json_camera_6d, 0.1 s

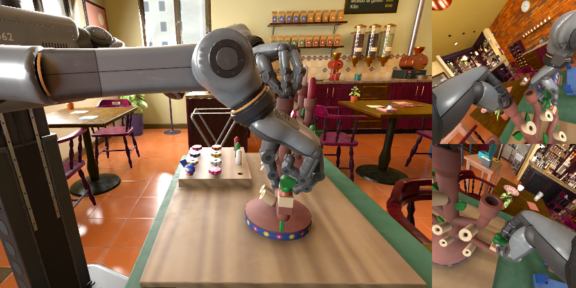R 119 61 401, 3 88 48, 98 6 -18, 17, tips 17 30 123, 25 64 125, 6 62 124, -14 42 56. L 142 -107 482, 24 95 -19, -58 30 75, 0, tips 16 -40 124, 24 -50 125, 6 -50 123, -13 -41 62. Base. Camera 369, -2 -95 -31
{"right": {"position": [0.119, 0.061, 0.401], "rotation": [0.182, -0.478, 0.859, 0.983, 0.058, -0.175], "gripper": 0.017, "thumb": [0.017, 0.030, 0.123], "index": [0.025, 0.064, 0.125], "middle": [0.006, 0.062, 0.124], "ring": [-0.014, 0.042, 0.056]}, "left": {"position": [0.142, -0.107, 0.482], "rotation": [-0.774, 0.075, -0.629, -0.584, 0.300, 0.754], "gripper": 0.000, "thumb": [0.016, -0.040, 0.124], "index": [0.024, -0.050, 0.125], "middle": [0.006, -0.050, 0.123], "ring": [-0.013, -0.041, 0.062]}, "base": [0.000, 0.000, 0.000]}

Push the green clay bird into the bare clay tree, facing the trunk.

{"right": {"position": [0.120, 0.063, 0.400], "rotation": [0.180, -0.479, 0.859, 0.983, 0.057, -0.175], "gripper": 0.018, "thumb": [0.017, 0.029, 0.123], "index": [0.025, 0.065, 0.124], "middle": [0.006, 0.062, 0.124], "ring": [-0.013, 0.042, 0.057]}, "left": {"position": [0.143, -0.110, 0.480], "rotation": [-0.773, 0.068, -0.631, -0.588, 0.297, 0.752], "gripper": 0.000, "thumb": [0.016, -0.044, 0.123], "index": [0.024, -0.047, 0.123], "middle": [0.006, -0.048, 0.124], "ring": [-0.013, -0.041, 0.062]}, "base": [0.000, 0.000, 0.000]}
